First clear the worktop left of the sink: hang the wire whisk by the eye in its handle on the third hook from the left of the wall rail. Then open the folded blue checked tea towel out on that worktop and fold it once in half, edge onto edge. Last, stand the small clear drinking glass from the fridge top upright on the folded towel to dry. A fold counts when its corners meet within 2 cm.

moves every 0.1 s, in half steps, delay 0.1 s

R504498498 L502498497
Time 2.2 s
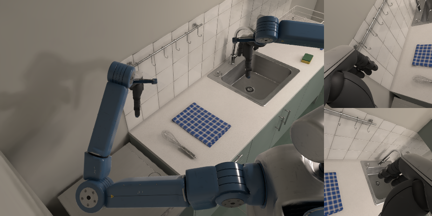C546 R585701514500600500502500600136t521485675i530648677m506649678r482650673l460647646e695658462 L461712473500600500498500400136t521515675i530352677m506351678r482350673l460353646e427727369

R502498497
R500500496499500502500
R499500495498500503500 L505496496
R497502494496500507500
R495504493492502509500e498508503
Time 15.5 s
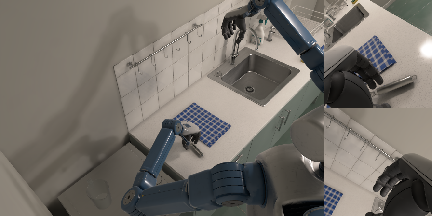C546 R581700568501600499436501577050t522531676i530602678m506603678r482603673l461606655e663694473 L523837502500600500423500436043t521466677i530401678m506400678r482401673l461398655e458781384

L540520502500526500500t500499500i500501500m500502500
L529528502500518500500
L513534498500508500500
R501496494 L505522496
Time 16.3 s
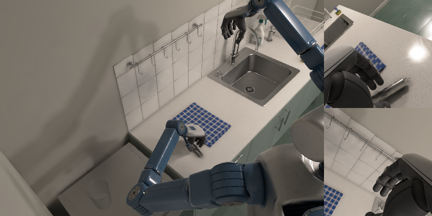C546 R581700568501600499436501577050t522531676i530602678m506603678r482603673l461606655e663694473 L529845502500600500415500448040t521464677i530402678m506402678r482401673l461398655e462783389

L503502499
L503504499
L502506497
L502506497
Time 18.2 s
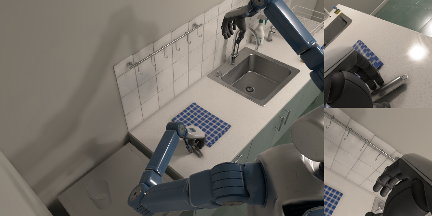C546 R581700568500600499436501577050t522531676i530602678m506603678r482603673l461606655e663694473 L529849502500600500415500448041t521464677i530402678m506402678r482401673l461398655e463784388

hold
hold
Lt500497500i500504500m500503500r500503500l500504500
Lt500496500i500505500m500505500r500505500l500505500
Lt500496500i500505500l500505500
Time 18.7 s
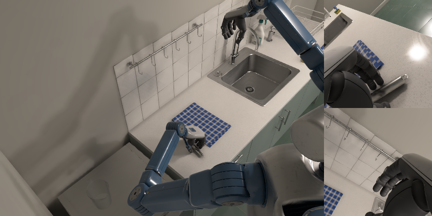C546 R581700568500600499436501577050t522531676i530602678m506603678r482603673l461606655e663694473 L529848502500600500415500447038t521463677i530404678m506404678r482403673l461400655e463784388

Lt500496500i500505500m500505500r500505500l500505500
Lt500496500i500505500m500505500r500505500l500506500
Lt500496500i500505500m500505500r500505500l500506500
Lt500496500i500505500m500505500r500505500l501506500
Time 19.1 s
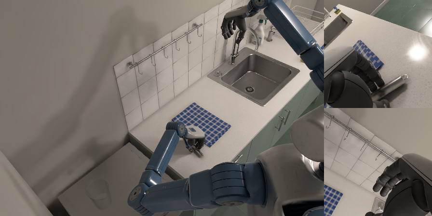C546 R581700568500600499436501577050t522531676i530602678m506603678r482603673l461606655e663694473 L529848502500600500415500447025t522457677i530411678m506411678r482410673l460408655e463784388

Lt500496500i500505500m500505500r500505500l501506500
Lt500496500i500506500m500505500r500505500l500506500
Lt500496500i500506500m500505500r500505500l500506500
Lt500494498i500504498m500501499r500506500
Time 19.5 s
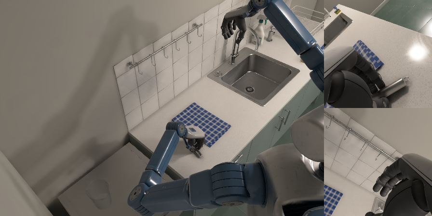C546 R581700568500600499436501577050t522531676i530602678m506603678r482603673l461606655e663694473 L529848502500600500415500447018t522455677i530416679m506416678r482416673l461415655e463784388

Lt502479493i500510496m500504498
Lt503464486i499516493m500507496r500504498
Lt504461484i499520492m500509496r501505498
Li499522492
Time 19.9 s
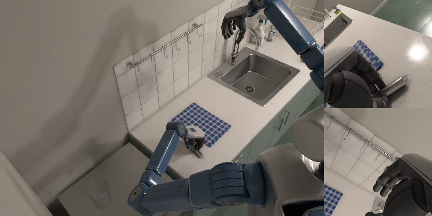C546 R581700568501600499436501577050t522531676i530602678m506603678r482603673l461606655e663694473 L529849502500600500415500448014t523452676i530416678m506417677r482419672l461418655e463784388

Lt503463485l500501500
Lm501509496
hold
hold
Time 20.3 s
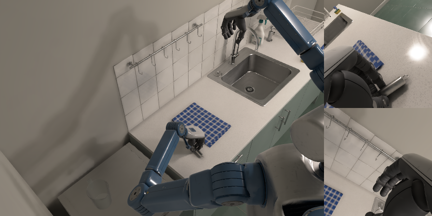C546 R581700568500600499436501577050t522531676i530602678m506603678r482603673l461606655e663694473 L529848502500600500415500447014t523452676i531416678m506417677r483419673l461419655e463784388

L501468498
L500436500503498499500
L494410510506490497500
L490400517510484494500
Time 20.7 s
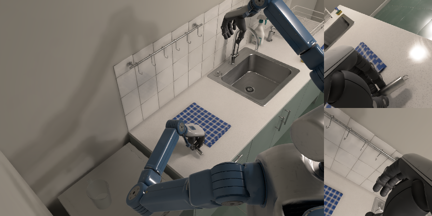C546 R581701568500600499436501577050t522531676i530602678m506603678r482603673l461606655e663694473 L529837504501600502417502445014t523452676i531416678m506417677r483419673l461419655e460781388

L481396529514476492500
L478404534518472489500
L478412534518468489500
L478418534518468489500e505510487
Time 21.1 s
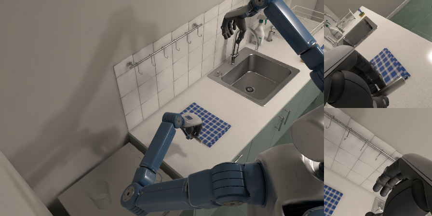C546 R581700568500600499436501577050t522531676i530602678m506603678r482603673l461606655e663694473 L524816511507599515430515430014t523452676i531416678m506417677r483419673l461419655e455778384

L481426533519468490500
L487436532518466492500
L490444529515464495500
L491454527513464494500
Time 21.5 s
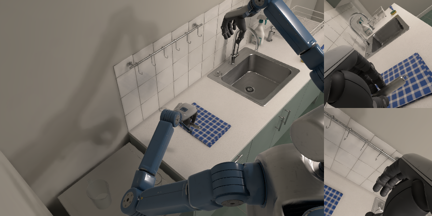C546 R581700568500600499436501577050t522531676i530602678m506603678r482603673l461606655e663694473 L521803519508596527448528419014t523452676i531416678m506417677r483419673l461419655e459782381

L494462527515464495500t501463485i497522491m500508497r500505498
L497466526514464496500
L497468526512464495500
L498468524512464495500e580556520
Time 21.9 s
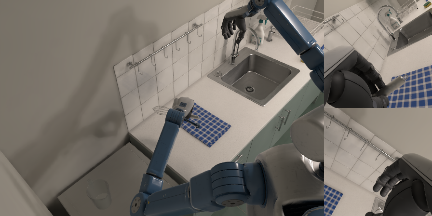C546 R581700568500600499436501577050t522531676i530602678m506603678r482603673l461606655e663694473 L518794526504592539476539411013t523452676i529416678m506418677r482420672l461419655e470792382

L497468526511462497500
L500468525513462498500
L501468526513464498500
L501470526511464497500
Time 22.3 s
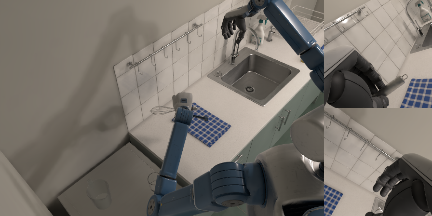C546 R581700568501600499436501577050t522531676i530602678m506603678r482603673l461606655e663694473 L516787533496588547503547412013t523452676i529416678m506418677r482420672l461419655e488803386

L499468527512464495500
L499468527512462495500
L500470528511462497500
L502468529511464497500
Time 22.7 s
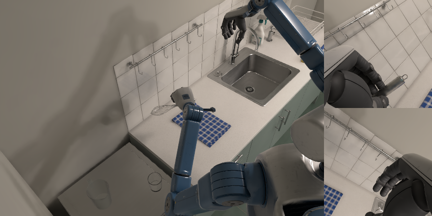C546 R581700568501600499436501577050t522531676i530602678m506603678r482603673l461606655e663694473 L514781539487585552529553420013t523452676i529416678m506418677r482420672l461419655e508809395

L502466529511464497500t500464485i500523491e576502552
L501466526511462497500e539488557
L500466528511462497500e509476561
L498466529511464497500e514472565
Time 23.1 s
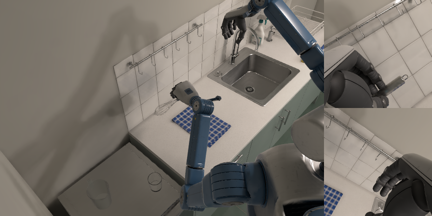C546 R581700568500600499436501577050t522531676i530602678m506603678r482603673l461606655e663694473 L513775545478581554549557434013t523452676i530416678m506418677r482420672l461419655e517807405

L498464529508464493500e513466574
L500460528508464491500e501456583
L496454528504464489500e502448589
L494450527500468484500e509440593
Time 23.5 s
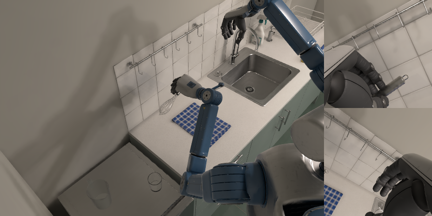C546 R581701568501600499436501577050t522531676i530602678m506603678r482603673l461606655e663694473 L511767552468579552568557454013t523452676i530416678m506418677r482420672l461419655e518799421

L492444523496470479500e513434595
L489442519492472477500e528432592
L488440516492476474500e543432586
L488440516491478472500e544428580
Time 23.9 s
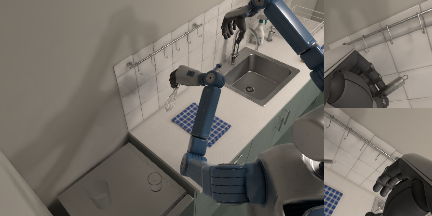C546 R581700568501600499436501577050t522531676i530602678m506603678r482603673l461606655e663694473 L508755557473587542587541472013t523452676i530416678m506418677r482420672l461419655e524786439

L487440511487480470500
L485440510487484470500
L485442510487484470500t499463485
L485444510487484470500
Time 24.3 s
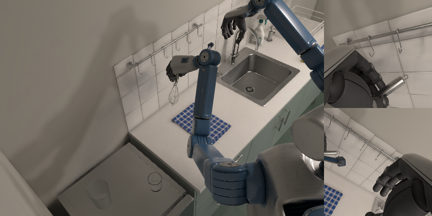C546 R581700568500600499436501577050t522531676i530602678m506603678r482603673l461606655e663694473 L505744560490595531597516482013t523452676i530416678m506418677r482420672l461419655e531769454

L482446511487484470500
L479452513489486471500e537410553
L478470518492488477500e535426540
L483486518495492485500
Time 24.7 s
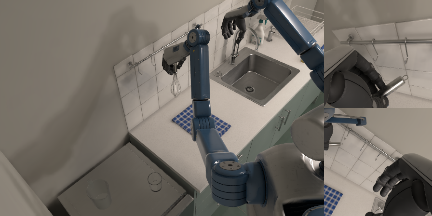C546 R581701568501600499436501577050t522531676i530602678m506603678r482603673l461606655e663695473 L501736563508597523599494491013t522452676i530416678m506418677r482419672l461419655e537751465

L490494510
L496496502500498500500
hold
hold
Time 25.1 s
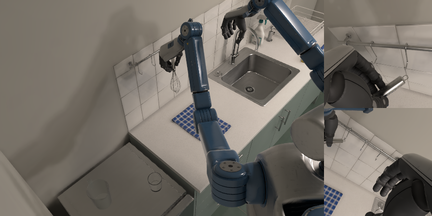C546 R581701568501600499436501577050t522531676i530602678m506603678r482603673l461606655e663694473 L499736565512597521599489495013t522452676i530416678m506418677r482419672l461419655e536748466

L503496495
hold
L498498499503500502500
L488500505508500502500
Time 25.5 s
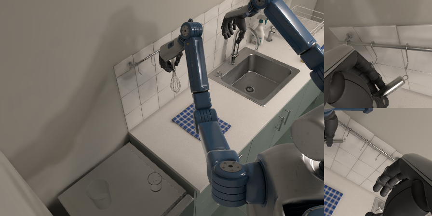C546 R581700568500600499436501577050t522531676i530602678m506603678r482603673l461606655e663694473 L499736565511597522599490495013t522452676i530416678m506418677r482419672l461419655e536749466

L481502505509500500500
L481500505507500499500
L483500506505500499500
L485500505504500500500t498464485r501505498
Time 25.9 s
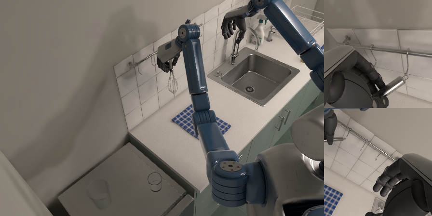C546 R581700568500600499436501577050t522531676i530602678m506603678r482603673l461606655e663694473 L494737568512595528599490494013t522452676i530416678m506418677r482419672l461419655e535750465

L491500504
hold
hold
hold
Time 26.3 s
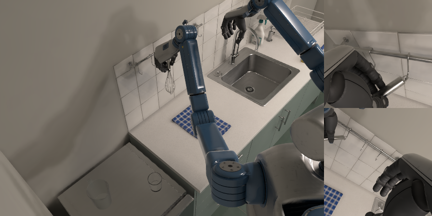C546 R581700568500600499436501577050t522531676i530602678m506603678r482603673l461606655e663695473 L493737569511595528599490494013t522452676i530417678m506418677r483419672l461419655e534750465

hold
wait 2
L503496495
hold
hold
